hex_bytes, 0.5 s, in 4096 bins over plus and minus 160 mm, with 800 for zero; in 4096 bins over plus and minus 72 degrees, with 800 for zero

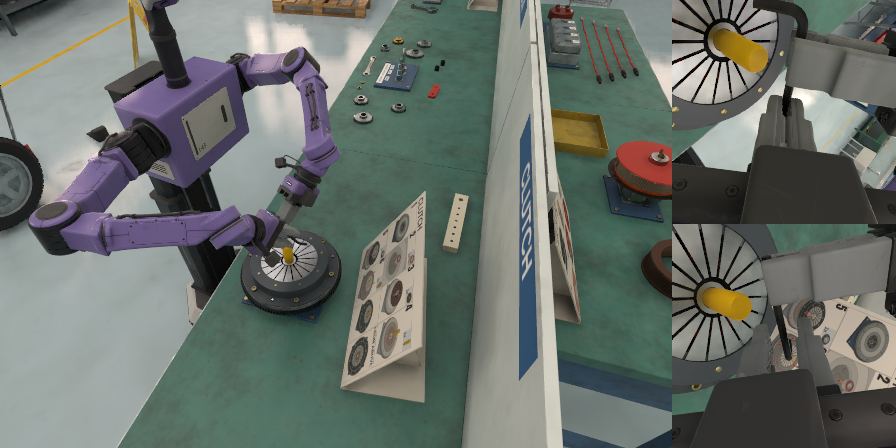R -131 718 638, 51 71 49, 51 -70 49, 24. L -157 717 681, -52 70 -49, -51 -71 -49, 5. Base. Camera 927, -2 73 69, 100 2 0

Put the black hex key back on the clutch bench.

89B7235AF8B0807807BF67D27D07E980F7FE812FEB800800800
